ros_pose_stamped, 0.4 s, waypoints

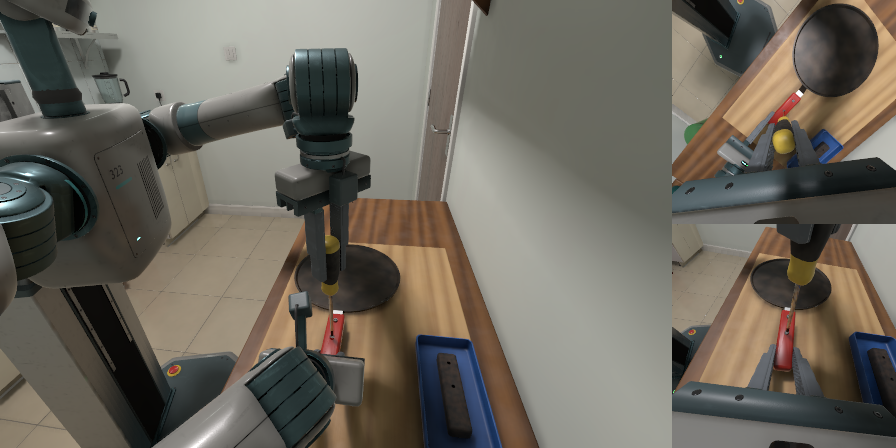R 473 -276 50, 19 68 -71, 96 -26 0, 30. L 484 -235 212, 0 0 -100, 81 58 0, 29. Base. Camera 455 -623 505, 9 87 -49, 99 -12 -2
right_pose: {position: {x: 0.4733, y: -0.2758, z: 0.0496}, orientation: {x: -0.735, y: -0.561, z: -0.303, w: 0.231}}
right_gripper: {position: 0.0296}
left_pose: {position: {x: 0.4843, y: -0.2345, z: 0.2123}, orientation: {x: -0.456, y: -0.890, z: 0.002, w: 0.002}}
left_gripper: {position: 0.0287}
base: {forward: 0.0000, left: 0.0000, turn_left: 0.000}

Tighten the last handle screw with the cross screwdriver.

right_pose: {position: {x: 0.4734, y: -0.2758, z: 0.0493}, orientation: {x: -0.735, y: -0.560, z: -0.303, w: 0.232}}
right_gripper: {position: 0.0193}
left_pose: {position: {x: 0.4834, y: -0.2351, z: 0.2147}, orientation: {x: -0.028, y: -1.000, z: 0.001, w: 0.002}}
left_gripper: {position: 0.0001}
base: {forward: -0.0001, left: -0.0001, turn_left: 0.000}
